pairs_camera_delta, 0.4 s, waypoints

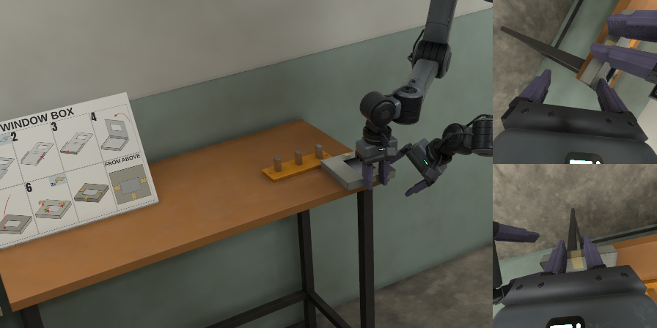R 331 45 1825, 7 86 51, -92 25 -30, 34. L 402 34 1872, -57 45 68, -62 -78 0, 87. Base. Camera 1709, -9 -89 -45

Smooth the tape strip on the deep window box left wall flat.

R: position x=+1 y=+0 z=+0 | L: position x=+2 y=+4 z=+1 rotation rx=-0.5 ry=+0.8 rz=-0.6 grip=-1 | base forward=+0 left=+0 turn_left=+0.0
